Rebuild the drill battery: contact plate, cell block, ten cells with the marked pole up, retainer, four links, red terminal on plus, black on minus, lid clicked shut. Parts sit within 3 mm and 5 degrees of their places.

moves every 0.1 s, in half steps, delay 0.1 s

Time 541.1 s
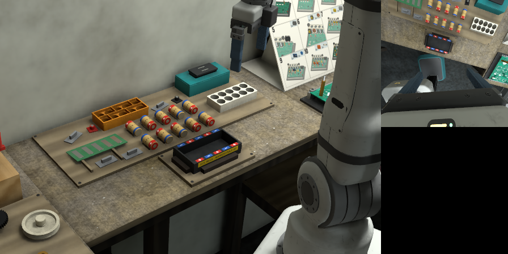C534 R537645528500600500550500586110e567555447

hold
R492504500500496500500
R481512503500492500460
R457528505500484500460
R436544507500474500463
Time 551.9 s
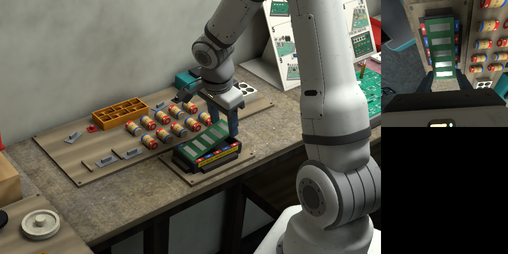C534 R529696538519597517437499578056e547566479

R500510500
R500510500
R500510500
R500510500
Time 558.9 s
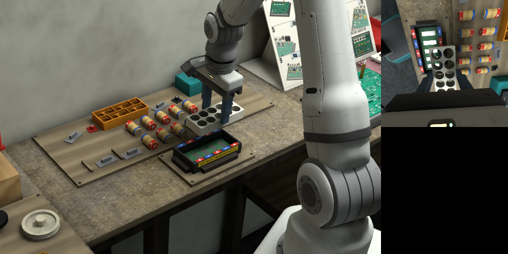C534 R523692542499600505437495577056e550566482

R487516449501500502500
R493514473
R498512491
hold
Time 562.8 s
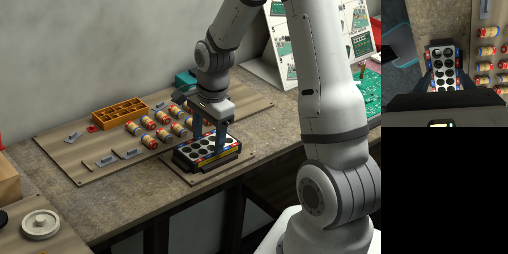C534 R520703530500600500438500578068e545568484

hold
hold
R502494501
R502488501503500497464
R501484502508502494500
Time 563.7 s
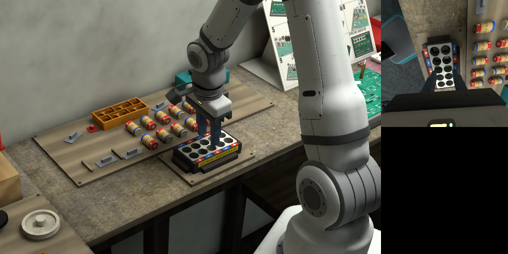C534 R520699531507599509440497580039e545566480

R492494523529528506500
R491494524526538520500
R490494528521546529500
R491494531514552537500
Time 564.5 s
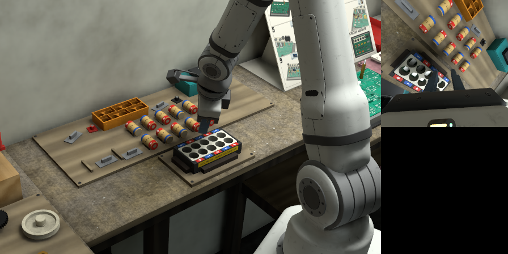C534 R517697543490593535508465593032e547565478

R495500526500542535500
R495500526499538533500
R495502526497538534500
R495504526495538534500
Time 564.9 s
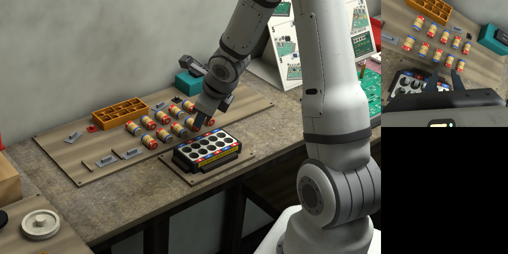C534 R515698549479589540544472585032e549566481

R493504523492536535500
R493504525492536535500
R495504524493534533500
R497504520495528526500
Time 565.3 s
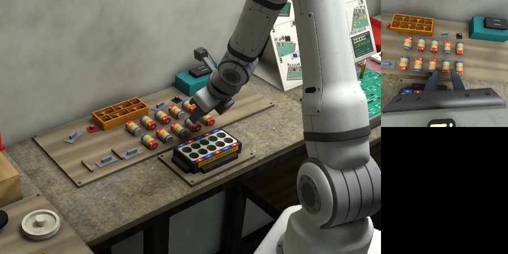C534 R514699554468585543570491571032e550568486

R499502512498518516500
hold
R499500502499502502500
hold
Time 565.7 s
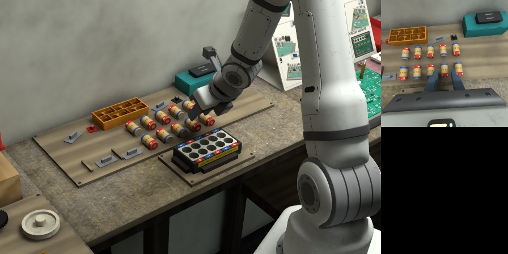C534 R514699556464582545578500563032e551569489

R500500500
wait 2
R500512500
R500524500500498500500
R500538500
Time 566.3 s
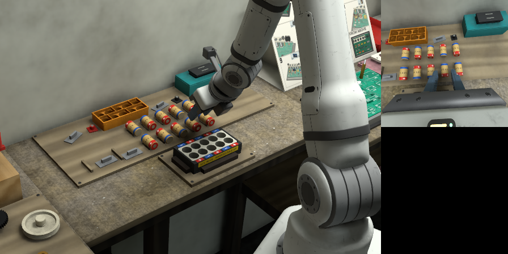C534 R513700556464582545578500563032e550570490

R500544500
R500538500
R500522500
R501508498
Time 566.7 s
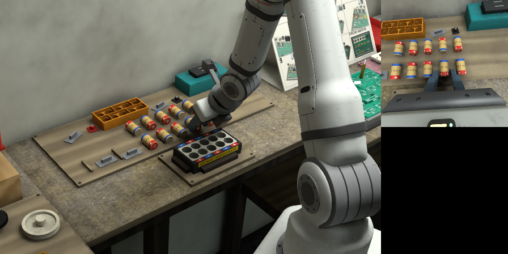C534 R513708556464582544577500563032e548575496

hold
R500500500
R500500500500500500479
hold
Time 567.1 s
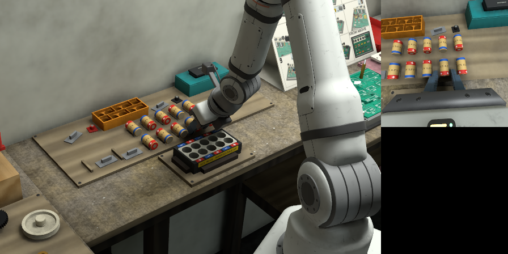C534 R513709556464582544577500563032e548575497

hold
hold
hold
hold
R500492500
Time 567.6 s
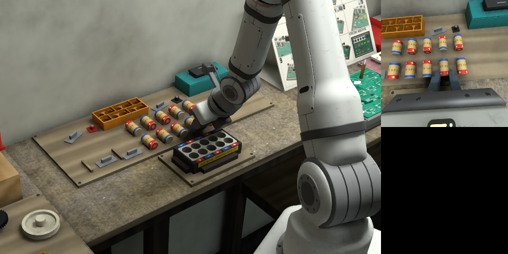C534 R513709556464582544577500563021e548575497

R500482500
R500470494498500493500
R502464486494498484500
R504458478490500470500
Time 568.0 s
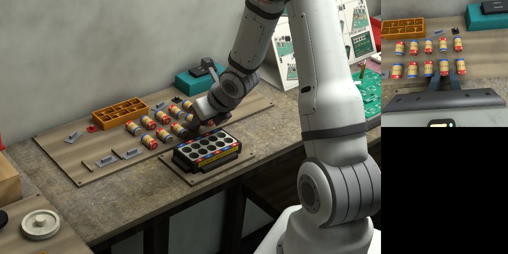C534 R514705555466584543577498563021e548573494

R510456472487500457500
R515458463485502444500
R516462457480504438500
R518466457472508436500
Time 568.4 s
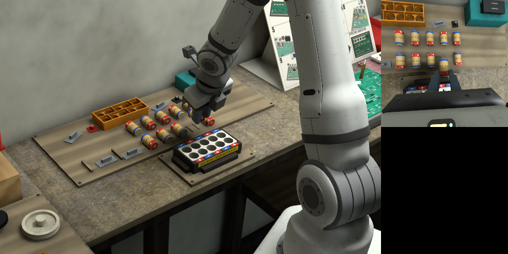C534 R516698550491593537575482564021e546567482

R519470455465510440500
R517474455454514448500
R515480452447516454500
R511484453440518462500
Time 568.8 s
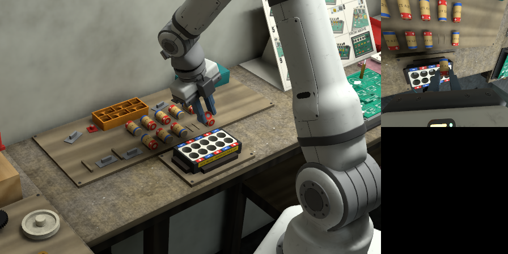C534 R520690540536593509568468566021e539569481

R510488457436520469500
R511490461434520475500
R510496465435520482500
R508504473441518488500
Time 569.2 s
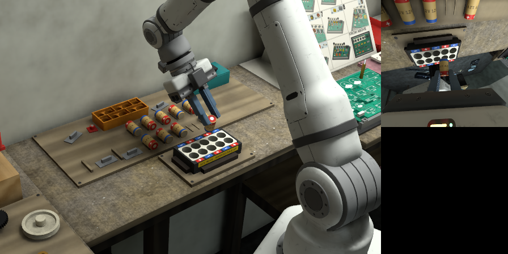C534 R522687531553577464571483568021e532579494

R506510479452516493500
R504518487468510495500
R502524492482506497500
R501522496492502498500
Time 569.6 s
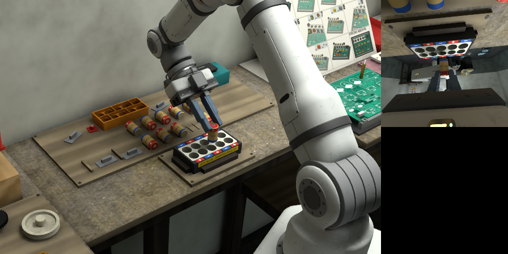C534 R523689528552560439577498564021e529591506

R501516498
hold
R500502500
hold
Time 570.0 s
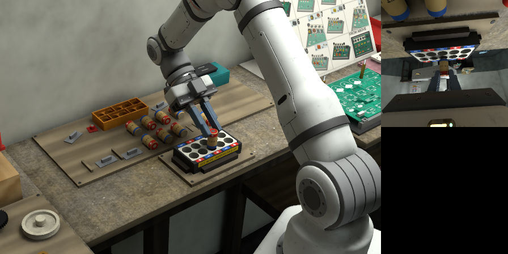C534 R523693527552558437577500563021e528594508

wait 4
R500502500
R500502500498502501500
R500504500
R500508500
R500510500
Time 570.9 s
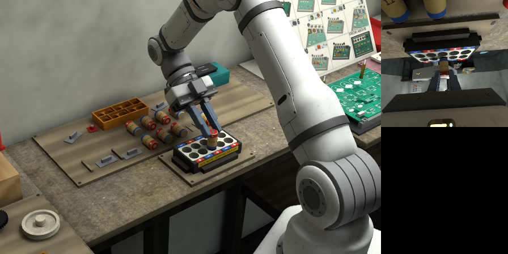C534 R523693527551557436578501563021e528595509

R500510500
R500510500
R500510500
R500510500
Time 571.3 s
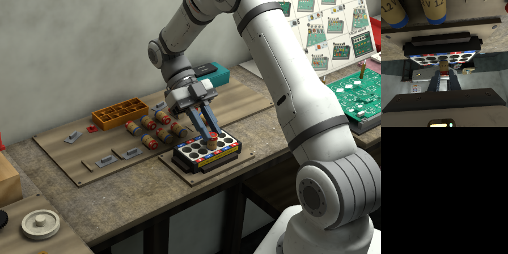C534 R523695527551557436578501563021e527596509

R500510500
R501510498
R500510500
R500508500
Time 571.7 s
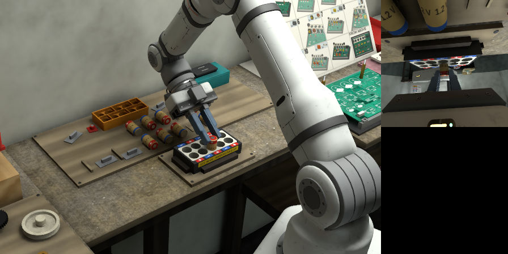C534 R523698527551557436578501563021e527598510

R500508500
R500508500499500502510
R500504500499500502507
hold
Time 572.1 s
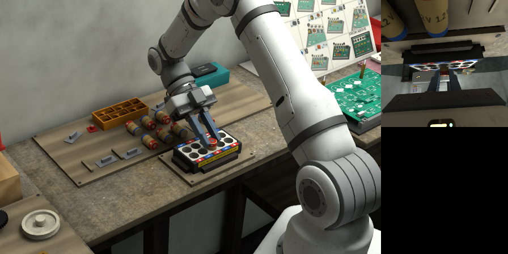C534 R523700527551557436578501563021e527599511

hold
hold
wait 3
R500494500
R498486499502500501500
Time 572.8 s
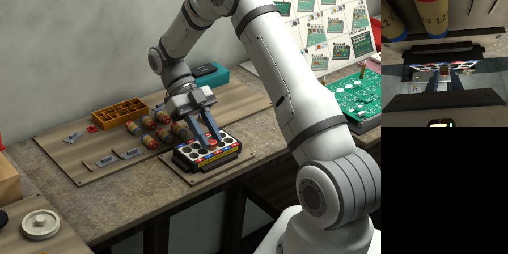C534 R523700527550557436578502563028e527599511

R491478504507500504500
R478476511514498508504
R462478518526498518500
R445482524537498525500
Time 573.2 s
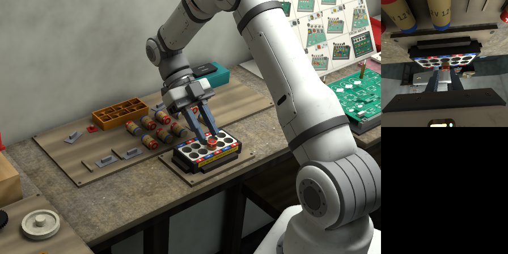C534 R520695529548564440577500563029e527595508

R429490532547498532500
R418500539552498537500
R413506542555498540500
R411510542555500542500
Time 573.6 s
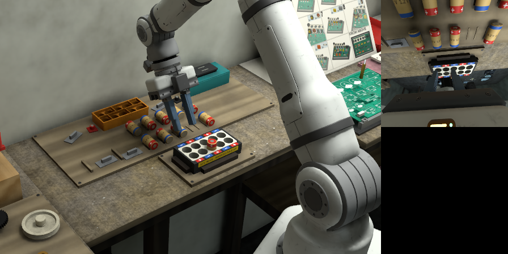C534 R504694536530589467577498564032e529585498

R411514542554500544500
R414518540552500544500
R423516537545500540500
R436514530538500536500
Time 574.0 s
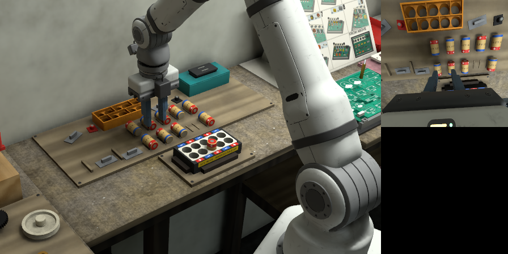C534 R486698544501600503578497563032e530577490

R455510521526500526500
R471508513516500517500
R488504507508500508500
hold
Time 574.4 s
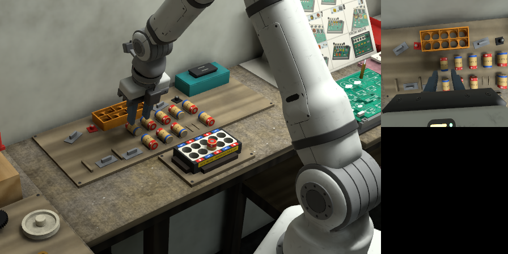C534 R478699548485597520578500563032e529576487

hold
hold
R500502500
hold
hold
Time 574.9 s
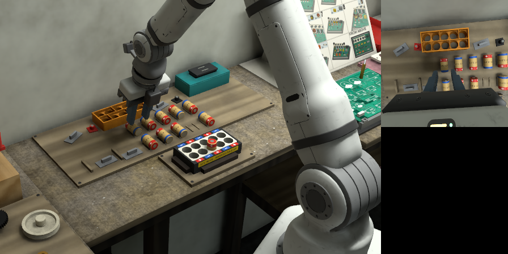C534 R478700548484597520578500563032e529576487

hold
R501512498
R501526498501500502500
R501540498
R502544501
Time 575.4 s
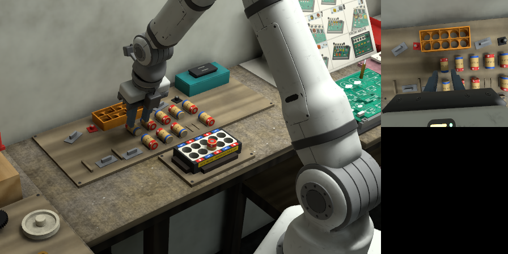C534 R478702548484597520578500563032e528577488

R502536501
R500522500
R500508500
hold
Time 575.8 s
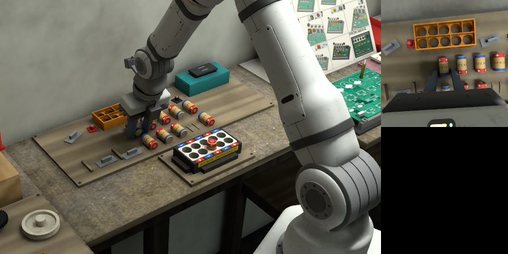C534 R478710548483596521578500563032e526581492

R500500500
R501500498500500500479
hold
hold
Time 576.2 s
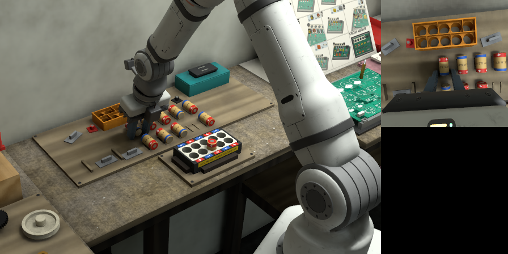C534 R478710547483596521578500563032e526581492

hold
hold
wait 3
R500492500
R500482500499498498500
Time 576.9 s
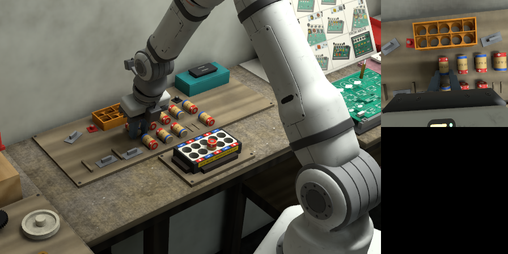C534 R478710547483596521578500563021e526581492

R505470497498494493500
R512462493496486486500
R523460486492474477500
R531460478487464465500
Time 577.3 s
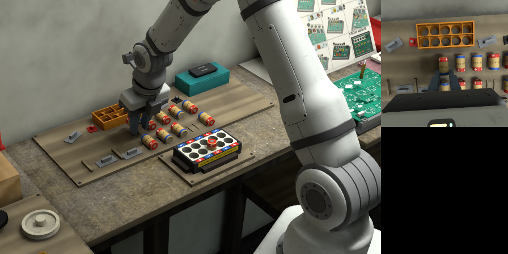C534 R479705547487597518575497566021e527579489

R541466474485458456500
R545468473485454450500
R549470472486452446500
R549472472489452445500
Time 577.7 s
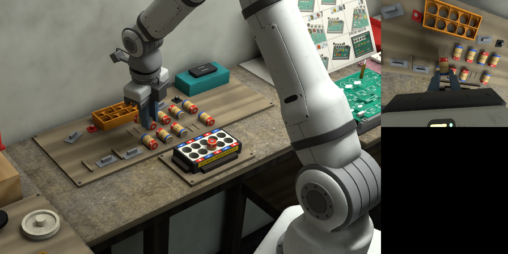C534 R487697542512599508550487586021e527577487

R549476472491452443500
R549478472492452442500
R549478472494452440500
R550480470496454441500
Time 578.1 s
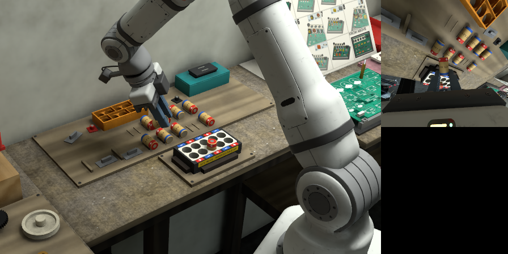C534 R497692536546588512511481598021e521579484

R550482470500454442500
R550484470502454442500
R550484470504456441500
R549488472507458444500
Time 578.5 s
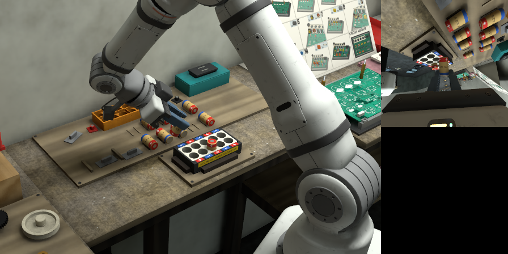C534 R508688531571563531471486595021e515580478

R542496476508462450500
R533506480507468460500
R521516485506478473500
R513522491504486485500
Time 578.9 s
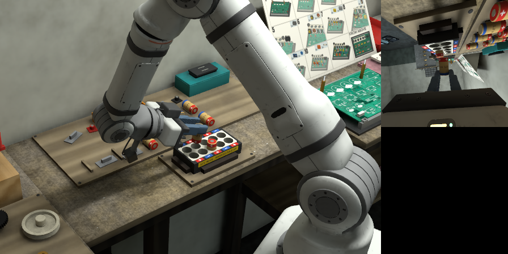C534 R516687526577533555443497582021e507584474

R507522496502494492500
R502518499
hold
R500502500
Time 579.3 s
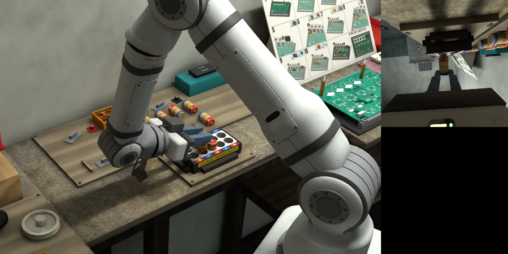C534 R518691525575526561437500578021e502589475

hold
hold
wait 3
R502500501
R504502501498500499500
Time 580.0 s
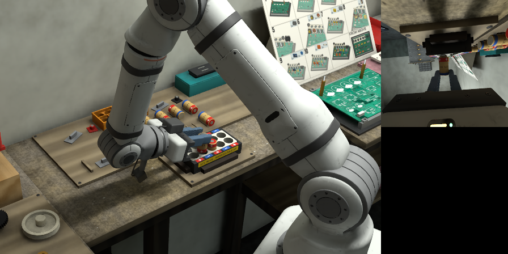C534 R518692525575526560437500578021e502589475

R504504501
R502508501
R500510500
R500510500
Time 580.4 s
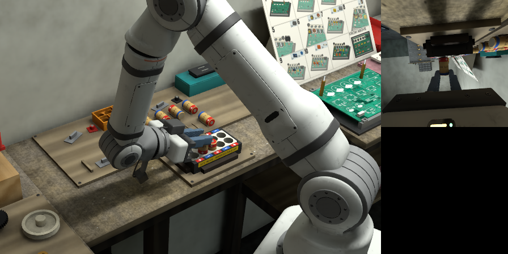C534 R519693525575527560438501578021e502590476

R500510500
R500510500
R500510500
R502510501
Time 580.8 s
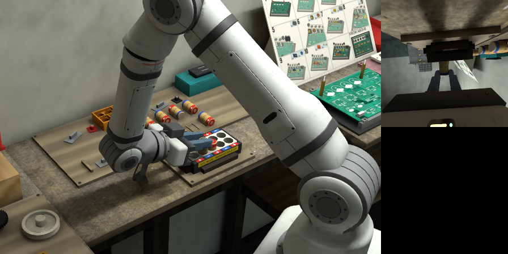C534 R519695525575527560438500578021e501591476

R502510501
R500512500
R500510500
R500510500
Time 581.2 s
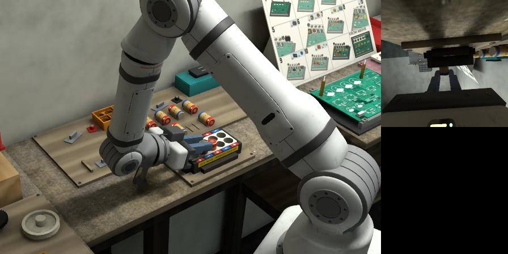C534 R519698525575527560437501578021e500593477

R500508500500498500510
R500504500500498500507
hold
hold
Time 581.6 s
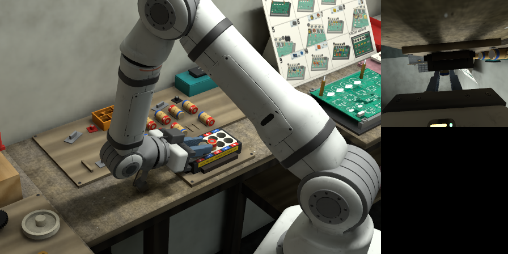C534 R519699525575527561437500577029e499594477

hold
hold
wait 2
R500492500
R500484500500502500500
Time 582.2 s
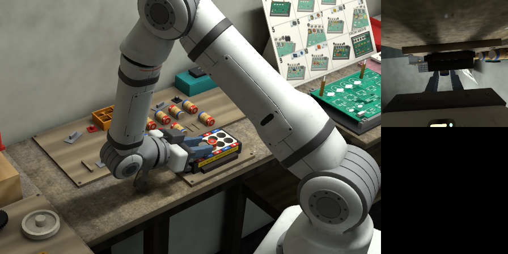C534 R519699525575527561437501577028e499594477

R496478505498508506500
R490476512496516515504
R482478518492526527500
R475482524492536537500
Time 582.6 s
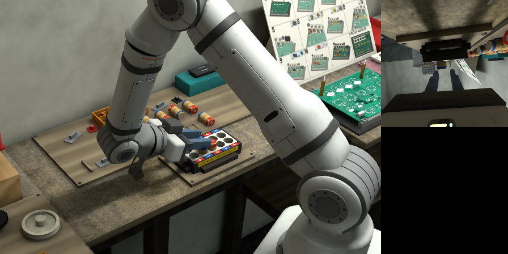C534 R517694527577533554443498582028e502590477

R467490530491542545500
R463496535492546550500
R463500537495546555500
R463504537497546555500
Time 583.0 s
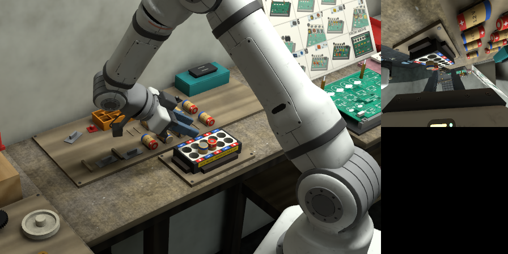C534 R510693533574561527473490596032e512584482

R463504537501546556500
R461506535503546555500
R461508535508546554500
R461510535510548555500
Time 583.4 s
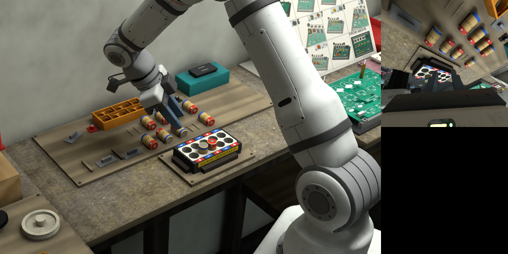C534 R502694540550586507512486598032e521581487

R463512535511548555500
R463512535516546554500
R461514535519546551500
R462514533519548549500
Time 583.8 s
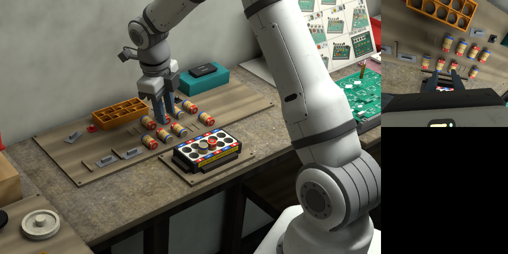C534 R494696547515599505549488586032e529578490

R468514533519544545500
R475510528516538538500
R482508520513526527500
R488506513508516517500
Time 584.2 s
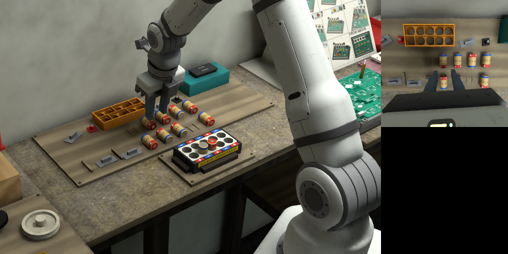C534 R488699553491598515573496568032e533577491

R495502505504508509500
R499500502
hold
hold
